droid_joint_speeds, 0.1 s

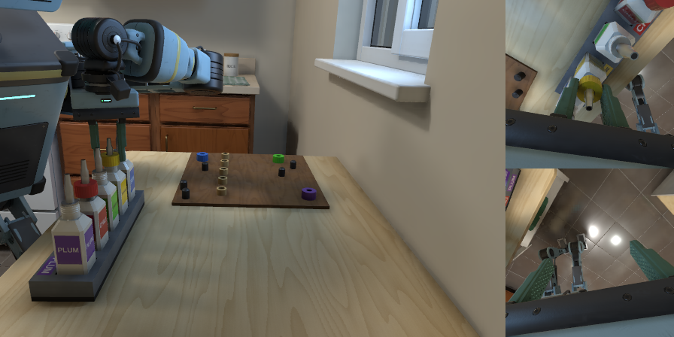R joints 153 62 -78 124 -56 112 -110, 358 -279 1041, 0 0 -100, 0 -100 0, 110. L joints 129 30 -75 116 101 -103 -121, 426 95 927, 1 0 -100, -49 -87 0, 32. Torso joints 294. Base. Camera 1062 -317 1153, -56 76 -32, 80 60 4

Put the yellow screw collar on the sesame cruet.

[0.00, 0.00, 0.00, 0.00, 0.00, 0.00, 0.00, 0.00, 0.00, -0.02, 0.00, -0.03, 0.03, -0.01, 0.00, 0.83, 0.000, 0.000, 0.000, 0.00]
